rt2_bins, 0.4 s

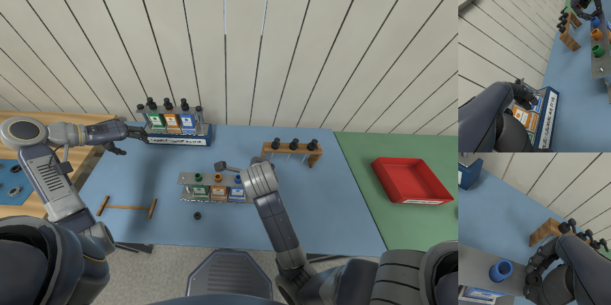R 394 -65 136, 1 0 -100, 97 -26 1, 16, tips 13 28 124, 24 55 124, 4 62 126, -11 43 56, -22 42 51. L 450 349 226, 32 -11 -94, -51 81 -27, 71, tips 15 -4 124, 24 -89 126, 6 -90 126, -10 -41 66, -22 -39 60. Base. Camera 107 6 662, 60 3 -80, 5 -100 0

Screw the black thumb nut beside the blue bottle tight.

0 128 126 129 128 128 153 197 119 103 136 130 138 131 127 144 134 128 128 128 128 128 128 128 128 128 128 128 128 67 128 128 128 128 128 128 128 128 128 128 128 128 128 128 128 128 128 128
